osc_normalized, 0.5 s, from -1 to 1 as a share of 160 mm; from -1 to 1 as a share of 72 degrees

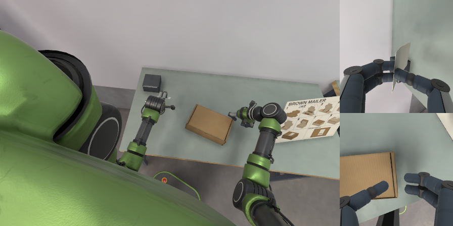R 595 -97 178, 17 2 -99, 9 -100 0, 26, tips 0 -22 130, 12 21 131, -12 21 131. L 508 342 181, 81 30 -50, -47 -17 -87, 0, tips 0 3 125, 12 -7 130, -12 -7 131. Base. Camera 87 34 969, 39 25 -89, 53 -85 0

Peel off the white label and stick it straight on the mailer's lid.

[0.000, 0.000, 0.000, 0.000, 0.000, 0.000, 0.58, 0.000, 0.000, 0.000, 0.000, 0.000, 0.000, 0.000, 0.000, 0.000, 0.135, -0.677, 0.040, -0.003, -0.006, -0.121, 1.00, 0.000, 0.008, 0.010, 0.000, 0.000, 0.000, 0.000, 0.000, 0.000, 0.000, 0.000, 0.000]
